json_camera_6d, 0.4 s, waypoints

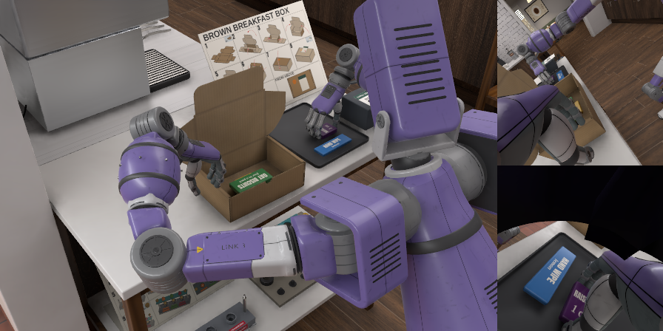R 231 -106 1630, 1 80 60, -75 41 -52, 61, tips 16 7 125, 21 83 125, 4 83 125, -13 82 122. L -97 47 1250, 2 80 60, -81 37 -46, 36, tips 15 -21 124, 21 -72 125, 4 -73 125, -12 -73 121. Base. Camera 1783, -2 -80 -60
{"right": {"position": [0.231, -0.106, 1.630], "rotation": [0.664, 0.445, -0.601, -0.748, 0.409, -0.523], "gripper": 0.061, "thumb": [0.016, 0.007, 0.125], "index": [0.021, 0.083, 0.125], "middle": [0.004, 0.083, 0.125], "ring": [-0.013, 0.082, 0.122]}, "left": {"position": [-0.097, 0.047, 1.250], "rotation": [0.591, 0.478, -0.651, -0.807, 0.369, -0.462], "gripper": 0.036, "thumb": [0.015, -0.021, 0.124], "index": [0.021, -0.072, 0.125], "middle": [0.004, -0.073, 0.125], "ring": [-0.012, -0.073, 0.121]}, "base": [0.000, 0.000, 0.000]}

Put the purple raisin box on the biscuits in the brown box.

{"right": {"position": [0.231, -0.135, 1.609], "rotation": [0.663, 0.444, -0.602, -0.748, 0.411, -0.521], "gripper": 0.045, "thumb": [0.016, 0.027, 0.123], "index": [0.021, 0.073, 0.124], "middle": [0.004, 0.078, 0.125], "ring": [-0.012, 0.080, 0.121]}, "left": {"position": [-0.097, 0.047, 1.250], "rotation": [0.590, 0.477, -0.651, -0.807, 0.369, -0.462], "gripper": 0.036, "thumb": [0.015, -0.021, 0.124], "index": [0.021, -0.072, 0.125], "middle": [0.004, -0.073, 0.125], "ring": [-0.012, -0.073, 0.121]}, "base": [0.000, 0.000, 0.000]}
